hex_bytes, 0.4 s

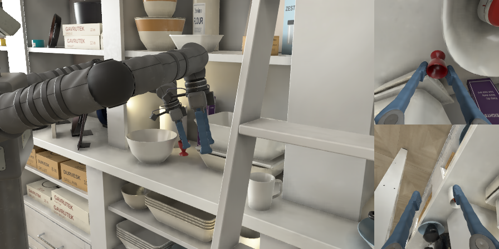R 60 304 1022, 19 98 -3, 13 0 99, 78. L -9 431 1467, 30 95 8, -17 -3 98, 42. Camera 534, 0 23 97, 100 0 0

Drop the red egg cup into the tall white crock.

8008008008008008005F57538BD3E56296E0633CB2
